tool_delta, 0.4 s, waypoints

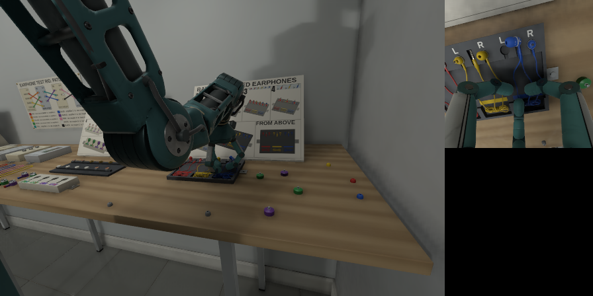R -24 242 555, 0 100 0, 50 0 -87, 22, tips 0 -19 136, 17 10 136, -17 10 136. Base. Camera 255, -3 30 95, 100 10 0

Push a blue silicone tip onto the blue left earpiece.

R500500505500500500500t500500500i500500500m501499499 B500500500
